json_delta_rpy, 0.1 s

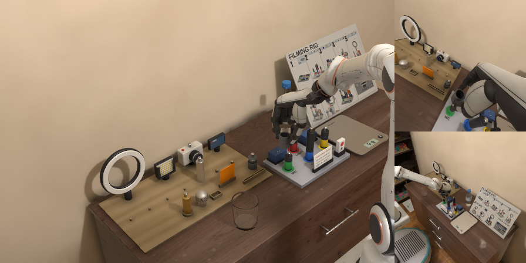R 565 -160 950, 0 21 -98, 100 7 1, 15, tips 21 42 177, 22 92 178, 9 64 89, -15 60 80, -31 59 73. Base. Camera -320 829 1862, 67 -49 -55, -62 -78 -7

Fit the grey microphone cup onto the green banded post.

{"arm": {"position": {"x": -2.0, "y": -2.8, "z": -5.1}, "rotation": {"roll": 0.0, "pitch": 0.1, "yaw": -0.7}, "grip": 0.00}}
